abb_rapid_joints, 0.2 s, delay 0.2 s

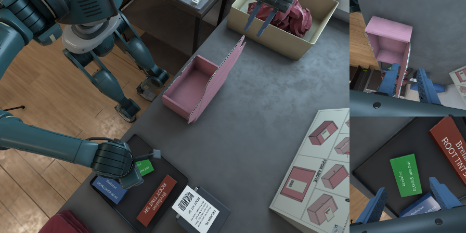R joints 110 51 -123 81 -74 75 -40, 522 -359 74, -1 0 -100, 90 -44 0, 77. L joints 96 43 -88 63 131 -83 -68, 575 206 207, 0 -67 -74, 100 3 -2, 34. Torso joints 321. Base. Camera 665 -313 652, -24 27 -93, 80 60 -3
T_ROB_R: MoveAbsJ [109.7,51.1,-123.3,80.7,-74.5,75.2,-40.2], vmax, fine, tool0;
T_ROB_R: g_MoveTo 77.3;
T_ROB_L: MoveAbsJ [96.1,43.4,-88.0,62.9,130.6,-82.7,-68.2], vmax, fine, tool0;
T_ROB_L: g_MoveTo 33.9;
Set_torso [320.6];
Set_base [0.0,0.0,0.0];

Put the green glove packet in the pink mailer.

T_ROB_R: MoveAbsJ [105.8,51.0,-123.7,80.6,-76.0,71.3,-39.9], vmax, fine, tool0;
T_ROB_R: g_MoveTo 73.3;
T_ROB_L: MoveAbsJ [96.1,43.5,-88.0,63.1,130.5,-82.4,-68.0], vmax, fine, tool0;
Set_base [0.1,0.0,0.0];
